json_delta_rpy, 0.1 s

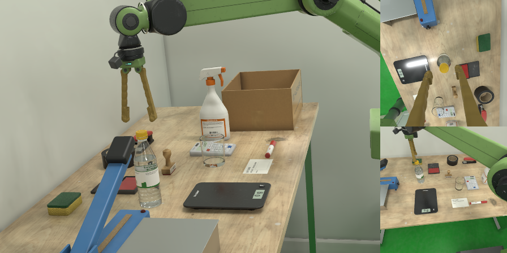R 623 -783 1140, 0 0 -100, 0 -100 0, 61. Camera 2043 -193 1538, -92 -29 -28, -27 96 -10

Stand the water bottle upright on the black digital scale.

{"arm": {"position": {"x": -1.1, "y": 0.4, "z": -6.8}}}
